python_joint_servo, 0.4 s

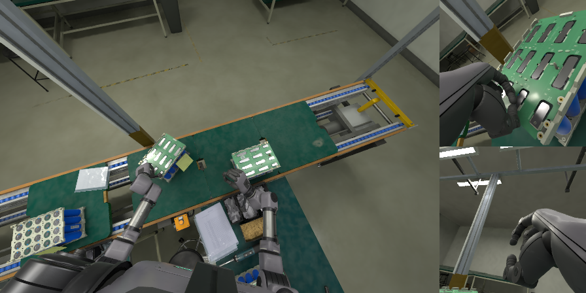R joints -13 -2 86 118 -71 -97, 346 22 1107, 28 93 -24, 38 12 92, 7, tips 16 31 108, 22 62 109, 5 43 74, -11 40 66, -27 38 59. L joints -24 17 92 -20 -45 65, 308 441 948, 0 1 -100, -73 -68 0, 0, tips 15 -38 108, 21 -52 109, 5 -44 66, -12 -41 59, -28 -39 54. Torso joints 742. Base. Camera 215 11 1829, 36 7 -93, 20 -98 0
right.servo_j([-0.222, -0.038, 1.502, 2.064, -1.232, -1.700])
right.gripper.move(0.007)
right.move_thumb(0.016, 0.031, 0.108)
right.move_index(0.022, 0.062, 0.109)
right.move_middle(0.005, 0.043, 0.074)
right.move_ring(-0.011, 0.040, 0.066)
right.move_little(-0.027, 0.038, 0.059)
left.servo_j([-0.426, 0.299, 1.610, -0.340, -0.791, 1.130])
left.gripper.move(0.000)
left.move_thumb(0.015, -0.038, 0.108)
left.move_index(0.021, -0.052, 0.109)
left.move_middle(0.005, -0.044, 0.066)
left.move_ring(-0.012, -0.041, 0.059)
left.move_little(-0.028, -0.039, 0.054)
torso.move(0.742)
base.move(0.000, 0.000, 0.000)

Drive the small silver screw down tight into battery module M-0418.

right.servo_j([-0.222, -0.039, 1.502, 2.063, -1.231, -1.700])
right.move_thumb(0.016, 0.031, 0.109)
right.move_index(0.022, 0.063, 0.109)
right.move_middle(0.005, 0.044, 0.073)
right.move_little(-0.027, 0.037, 0.059)
left.servo_j([-0.483, 0.515, 1.662, 0.418, -0.525, 0.110])
left.move_thumb(0.018, -0.054, 0.099)
left.move_index(0.020, -0.039, 0.100)
left.move_middle(0.005, -0.044, 0.065)
left.move_ring(-0.012, -0.042, 0.058)
left.move_little(-0.028, -0.039, 0.053)
